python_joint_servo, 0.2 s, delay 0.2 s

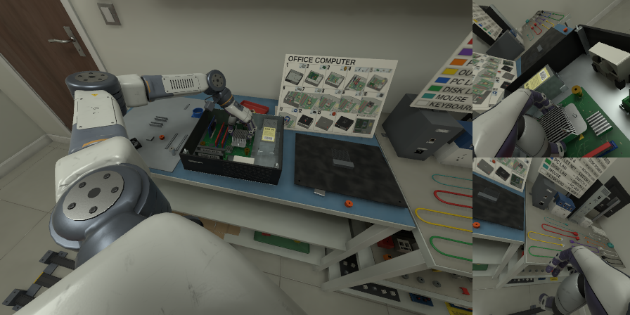R joints 121 78 -103 139 75 -79 63, 423 -268 186, 0 0 -100, 100 0 0, 37, tips 15 20 124, 24 73 125, 6 73 125, -10 40 66, -22 39 60. L joints 93 81 -104 90 123 -57 -61, 502 429 45, 0 -1 -100, -54 84 -1, 53, tips 15 -11 124, 23 -79 125, 6 -79 125, -10 -43 56, -22 -42 51. Torso joints 598. Base. Head 45 48. Camera 106 56 507, 47 48 -74, 71 -70 0
right.servo_j([2.107, 1.356, -1.798, 2.427, 1.302, -1.374, 1.099])
right.gripper.move(0.037)
right.move_thumb(0.015, 0.020, 0.124)
right.move_index(0.024, 0.073, 0.125)
right.move_middle(0.006, 0.073, 0.125)
right.move_ring(-0.010, 0.040, 0.066)
right.move_little(-0.022, 0.039, 0.060)
left.servo_j([1.629, 1.406, -1.812, 1.572, 2.149, -0.998, -1.059])
left.gripper.move(0.053)
left.move_thumb(0.015, -0.011, 0.124)
left.move_index(0.023, -0.079, 0.125)
left.move_middle(0.006, -0.079, 0.125)
left.move_ring(-0.010, -0.043, 0.056)
left.move_little(-0.022, -0.042, 0.051)
torso.move(0.598)
base.move(0.000, 0.000, 0.000)
head.move(0.789, 0.837)

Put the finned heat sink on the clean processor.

right.move_ring(-0.010, 0.040, 0.065)
right.move_little(-0.021, 0.039, 0.059)
left.servo_j([1.628, 1.406, -1.812, 1.572, 2.148, -0.997, -1.060])
left.gripper.move(0.055)
left.move_thumb(0.015, -0.009, 0.125)
left.move_index(0.023, -0.082, 0.125)
left.move_middle(0.006, -0.082, 0.126)
left.move_little(-0.021, -0.042, 0.051)
head.move(0.787, 0.837)
